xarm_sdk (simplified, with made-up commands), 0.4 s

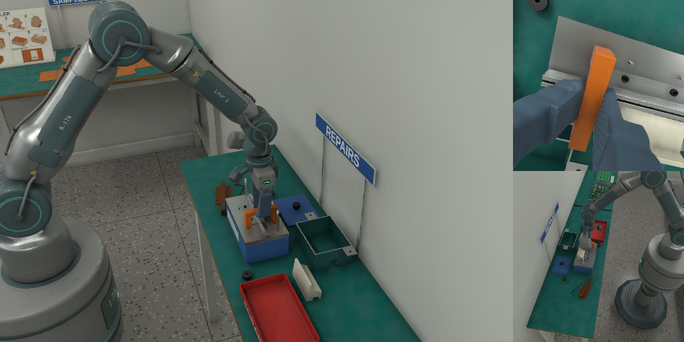R 554 133 131, -1 2 -100, -17 99 2, 15. Base. Camera 438 -901 898, 9 84 -53, 99 -13 -3
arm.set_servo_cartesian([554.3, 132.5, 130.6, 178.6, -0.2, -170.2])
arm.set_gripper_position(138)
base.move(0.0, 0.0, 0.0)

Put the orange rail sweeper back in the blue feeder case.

arm.set_servo_cartesian([554.1, 132.3, 122.6, 178.5, -0.2, -170.2])
arm.set_gripper_position(47)
